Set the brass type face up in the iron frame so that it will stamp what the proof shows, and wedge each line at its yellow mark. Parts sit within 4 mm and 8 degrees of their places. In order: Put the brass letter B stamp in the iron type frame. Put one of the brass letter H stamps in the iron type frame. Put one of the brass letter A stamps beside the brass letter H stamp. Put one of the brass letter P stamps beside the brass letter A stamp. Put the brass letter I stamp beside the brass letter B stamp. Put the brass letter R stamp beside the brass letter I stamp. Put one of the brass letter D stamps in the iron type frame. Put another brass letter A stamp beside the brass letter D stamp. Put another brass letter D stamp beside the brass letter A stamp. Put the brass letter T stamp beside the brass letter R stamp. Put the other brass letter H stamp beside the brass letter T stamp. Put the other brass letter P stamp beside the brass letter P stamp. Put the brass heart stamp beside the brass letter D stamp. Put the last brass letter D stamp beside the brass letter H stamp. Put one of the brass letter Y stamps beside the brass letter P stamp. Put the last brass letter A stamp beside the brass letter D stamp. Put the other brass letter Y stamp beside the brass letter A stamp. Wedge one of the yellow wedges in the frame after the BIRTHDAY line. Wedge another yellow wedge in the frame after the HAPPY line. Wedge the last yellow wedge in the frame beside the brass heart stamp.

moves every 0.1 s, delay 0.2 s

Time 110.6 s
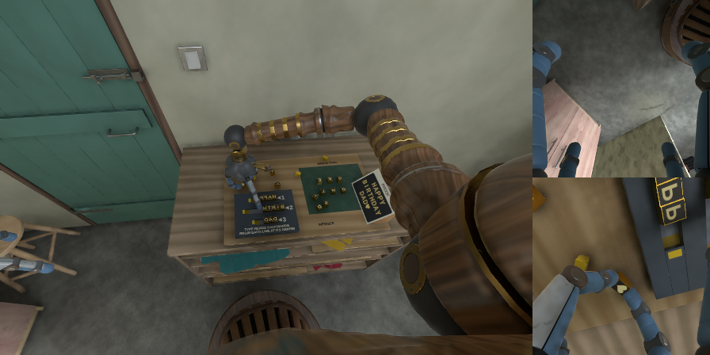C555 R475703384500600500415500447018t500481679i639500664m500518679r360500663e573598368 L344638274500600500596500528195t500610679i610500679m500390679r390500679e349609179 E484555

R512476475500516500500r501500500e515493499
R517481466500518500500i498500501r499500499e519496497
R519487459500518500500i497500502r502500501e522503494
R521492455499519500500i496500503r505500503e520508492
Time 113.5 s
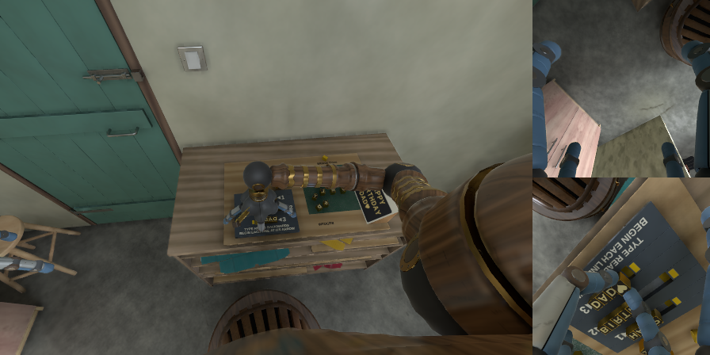C555 R494697341500600500489500599018t500481679i629500670m500519680r371500670e598633341 L344638275500600500596500528195t500610679i610500679m500390679r390500679e349609179 E484555

R503505500
R503503500
hold
hold
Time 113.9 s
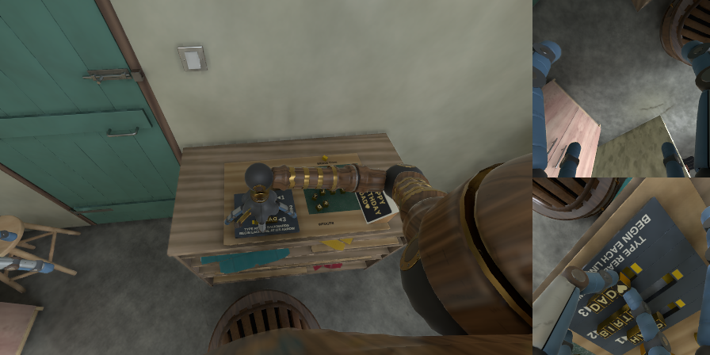C555 R495700341500600500489500599018t500481679i629500670m500519680r371500670e599634340 L344638275500600500596500528195t500610679i610500679m500390679r390500679e348609179 E484555

hold
R501500499t500503499m500497499
Rt500501500m500499500
Rt500499500m500501500
R501498499t500498500m500502500
R501492499t500498499m500503499
